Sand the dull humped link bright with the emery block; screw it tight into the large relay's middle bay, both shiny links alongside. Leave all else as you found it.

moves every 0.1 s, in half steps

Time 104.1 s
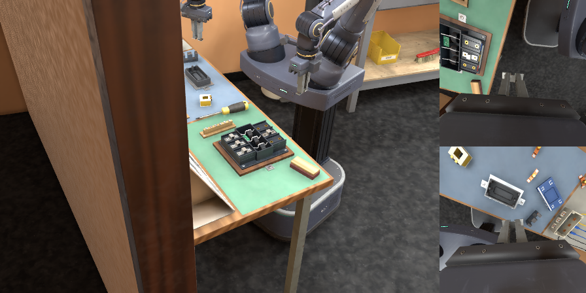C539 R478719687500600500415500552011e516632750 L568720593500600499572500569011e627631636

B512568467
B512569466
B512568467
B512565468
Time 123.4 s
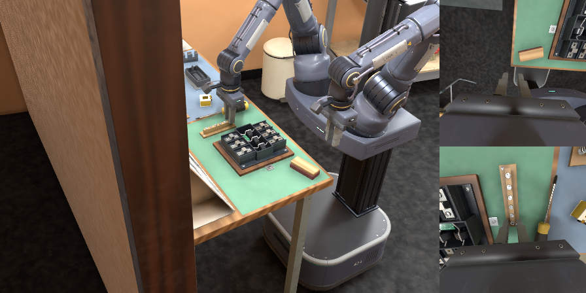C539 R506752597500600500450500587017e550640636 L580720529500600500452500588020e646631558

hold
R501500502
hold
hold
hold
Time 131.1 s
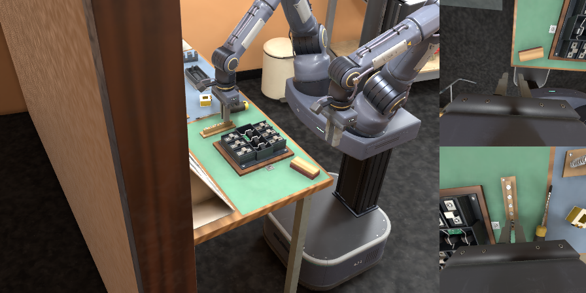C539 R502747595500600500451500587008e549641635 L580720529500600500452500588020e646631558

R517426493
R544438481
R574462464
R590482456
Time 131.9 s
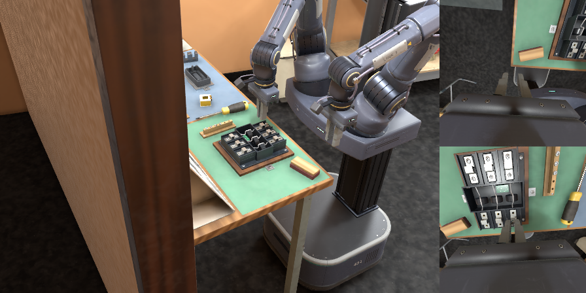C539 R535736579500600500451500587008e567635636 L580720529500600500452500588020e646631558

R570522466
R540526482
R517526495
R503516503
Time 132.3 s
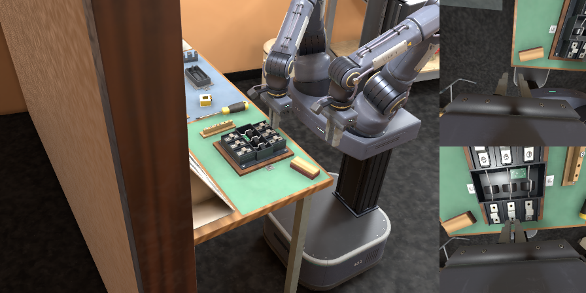C539 R543741575500600500451500587008e571636632 L580720529500600500452500588020e646631558

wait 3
R501498502
hold
hold
R501504502
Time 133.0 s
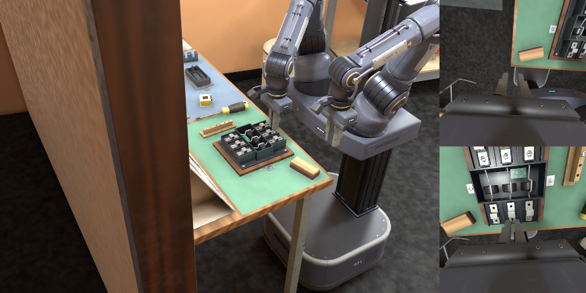C539 R543742575500600500451500587008e571636631 L580720529500600500452500588020e646631558

R500508500
R500508500
R501506502
R501506504
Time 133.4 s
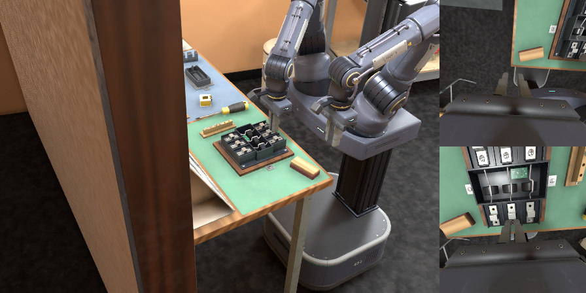C539 R542744574500600500451500587008e571637630 L580720529500600500452500588020e646631558

R501506502
R501504502
hold
hold
R501498502498500501510
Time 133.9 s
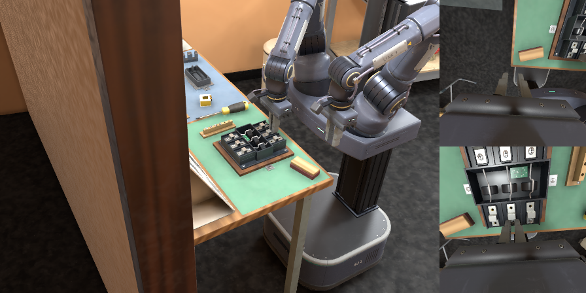C539 R542745575500600500451500587008e570638630 L580720529500600500452500588020e646631558

R501498502498500501507
hold
hold
hold
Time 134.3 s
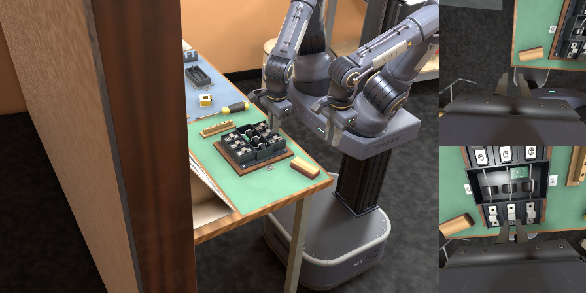C539 R542744574500600500451500587015e570637630 L580720529500600500452500588020e646631558

hold
R501496502
R499486503
R492476507
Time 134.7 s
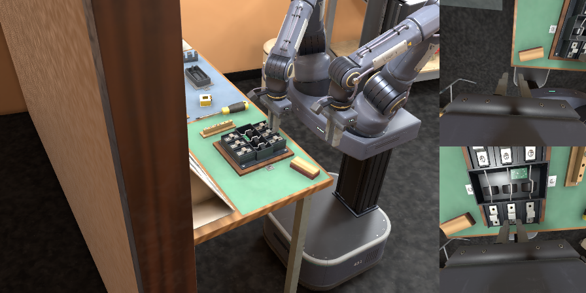C539 R542743575500600500451500587015e570637630 L580720529500600500452500588020e646631558

R466474518e493494514
R436476528
R416486537
R404494544
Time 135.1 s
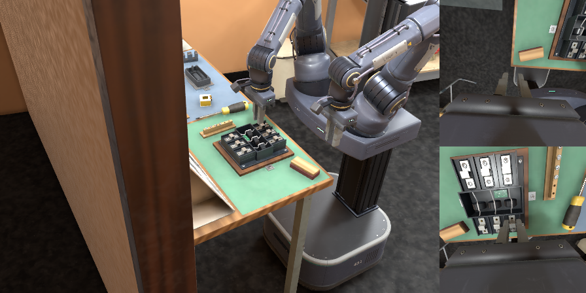C539 R527739581500600499451501587015e565636634 L580720529500600500452500588020e646631558

R402498545
R399500544501498502503
R405506542
R412514539
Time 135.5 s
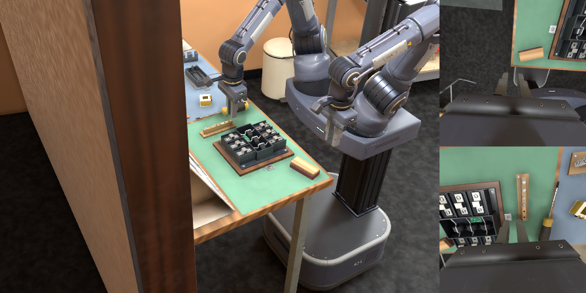C539 R505740590500600500450500587017e554638636 L580720529500600500452500588020e646631558

R438530529
R468542517
R486540508
R497530503
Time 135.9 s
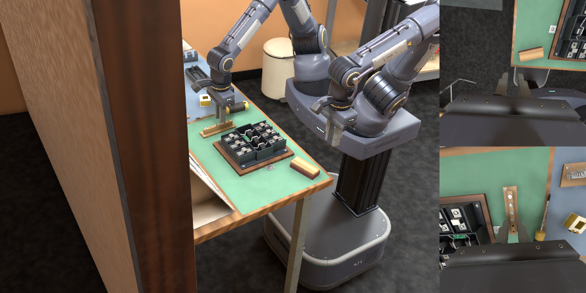C539 R498748593500600500450500587018e547643634 L580720529500600500452500588020e646631558

R503522501
R503520501
hold
R501502502
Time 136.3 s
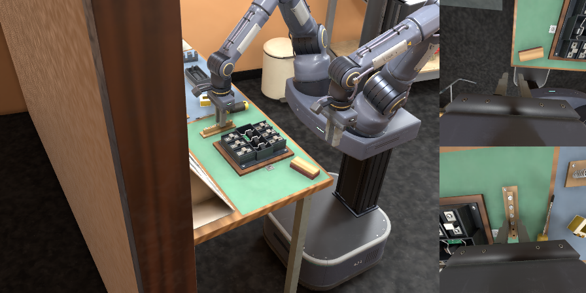C539 R498751593500600500450500587018e546644633 L580720529500600500452500588020e646631558

R501498502500500500482
hold
hold
hold
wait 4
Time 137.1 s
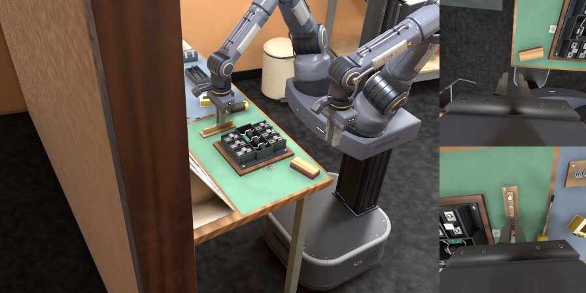C539 R498751593500600500450500587008e546644633 L580720529500600500452500588020e646631558

R501486502
R503470501
R506444500
R515428494
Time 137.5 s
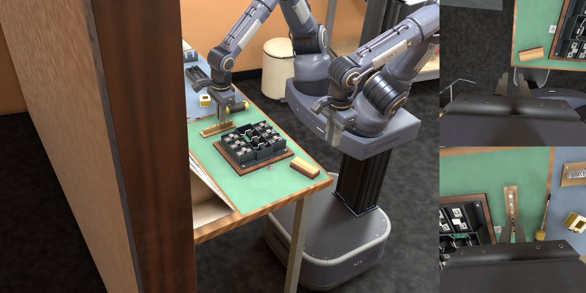C539 R499745593500600500450500587008e548642635 L580720529500600500452500588020e646631558

R543436479
R571458463e551480497
R587480455
R592494451
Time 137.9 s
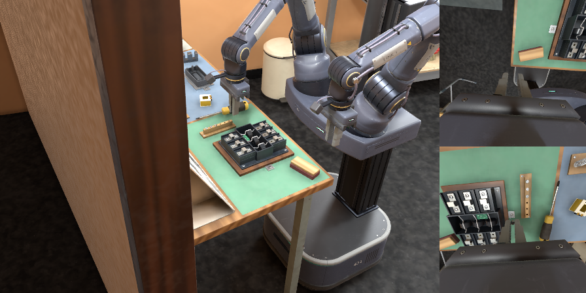C539 R512735585499600500450500587008e558637636 L580720529500600500452500588020e646631558

R594500450
R592500451
R593500453
R589500454
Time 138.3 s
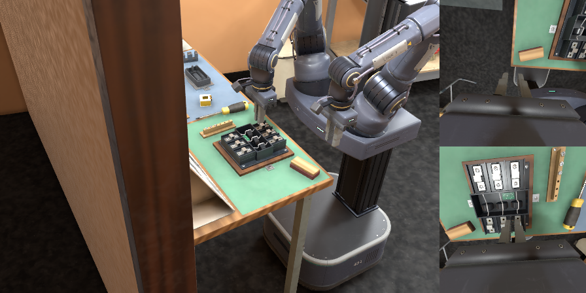C539 R533735574499600500450500587008e567637632 L580720529500600500452500588020e646631558

R584510456
R568520465
R541526479
R515526494
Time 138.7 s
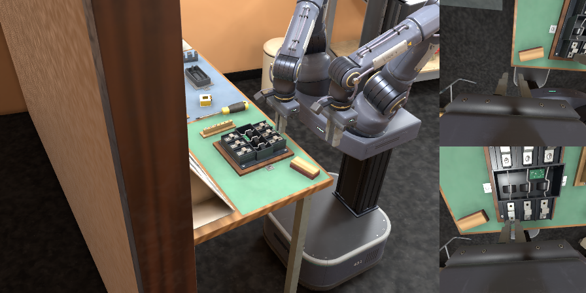C539 R547739566499600500450499587008e574639626 L580720529500600500452500588020e646631558

R501514502
R500504504
hold
hold
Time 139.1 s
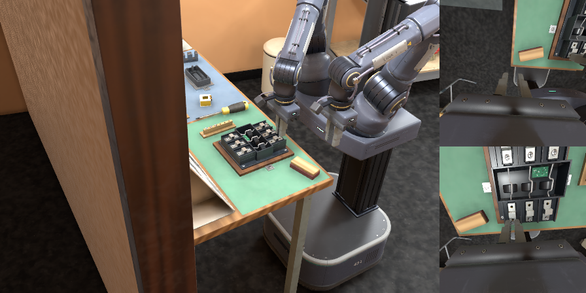C539 R547741566500600500450500587008e574639626 L580720529500600500452500588020e646631558

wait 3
R501504502
R501508504
R500510504
R499508503
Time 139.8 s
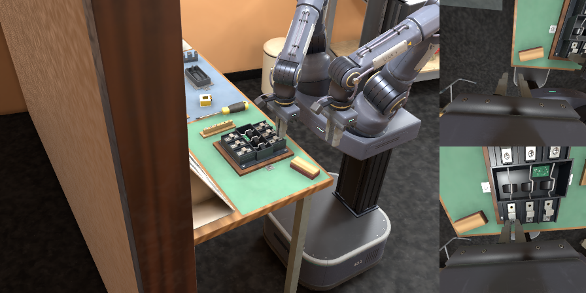C539 R547743566500600500450500587008e573640625 L580720529500600500452500588020e646631558

R501506502
R503504501
R501502502
hold
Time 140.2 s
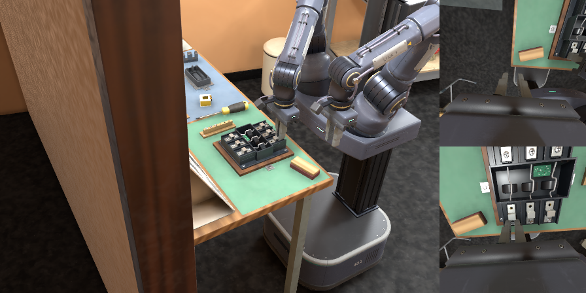C539 R547744566500600500450500587008e573640624 L580720529500600500452500588020e646631558

R501498502498502501500
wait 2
R501498502500500500510
R501498502500500500507
hold
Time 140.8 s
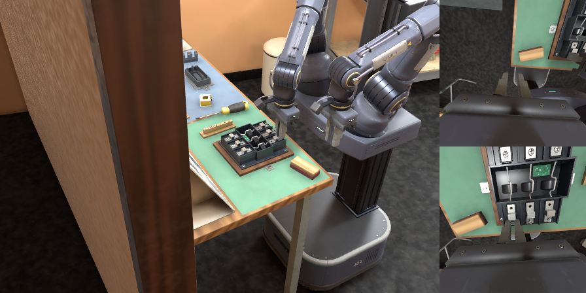C539 R547744566500600500451500587008e573640624 L580720529500600500452500588020e646631558

hold
hold
hold
R500492504
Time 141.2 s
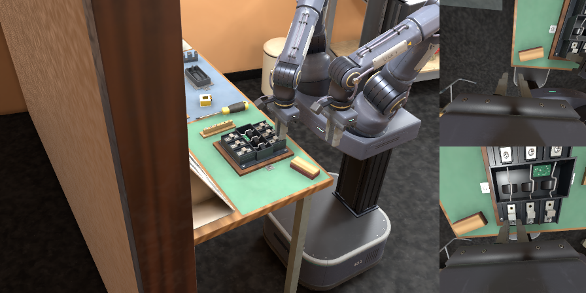C539 R547744566500600500451500587015e573640624 L580720529500600500452500588020e646631558

R500480504
R481474507
R449476518
R419482530
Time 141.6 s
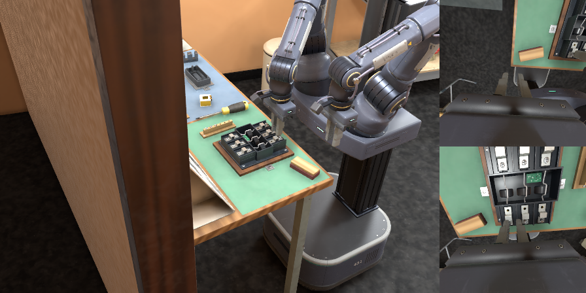C539 R542740567500600500451500587015e571639627 L580720529500600500452500588020e646631558

R404490536e457502511
R400498535e455508505
R399500533
R398498536
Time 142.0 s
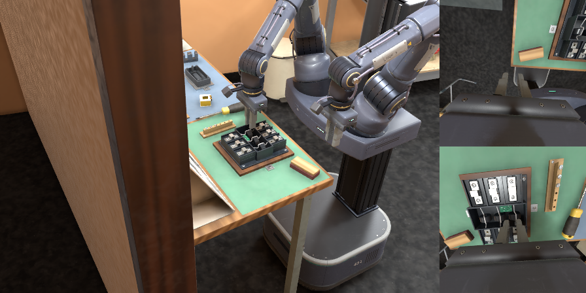C539 R520739574500600500451500587015e560640629 L580720529500600500452500588020e646631558

R400498535
R400500535500498500503
R400502535
R407512532
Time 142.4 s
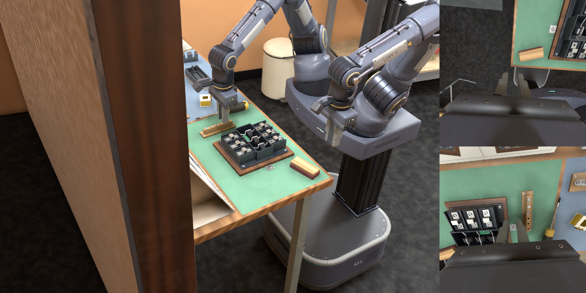C539 R498739582500600500450500587018e548644630 L580720529500600500452500588020e646631558

R425532527
R449544518
R478544509
R497534503
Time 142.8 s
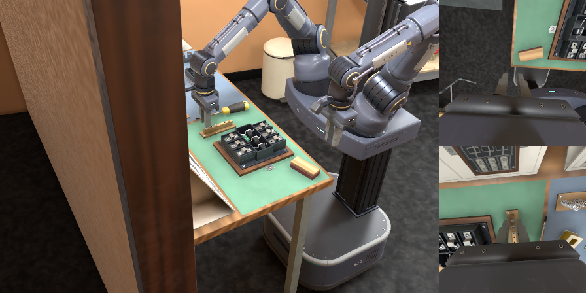C539 R486748586500600500450500587018e539651628 L580720529500600500452500588020e646631558

R503524501
R501516502
R501506502
hold
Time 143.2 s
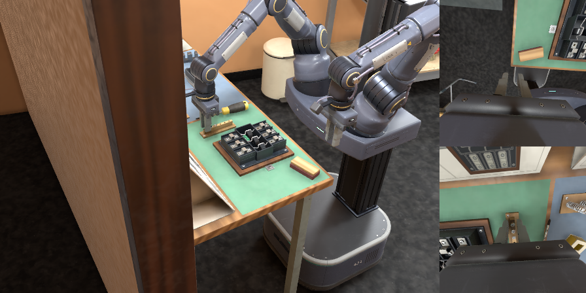C539 R486752586500600500450500587018e538652627 L580720529500600500452500588020e646631558

R501498502500500500482
hold
hold
hold
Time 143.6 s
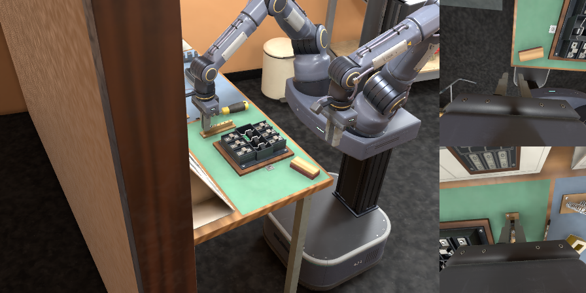C539 R486752586500600500450500587008e538652627 L580720529500600500452500588020e646631558

hold
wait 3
R501488504
R503474503
R504452500
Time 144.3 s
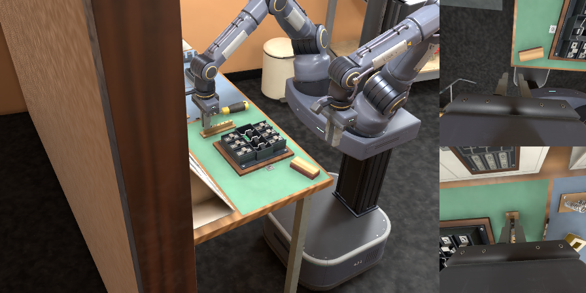C539 R486749586500600500450500587008e539651628 L580720529500600500452500588020e646631558

R509436496
R533436487
R560450477
R577472467e551476493
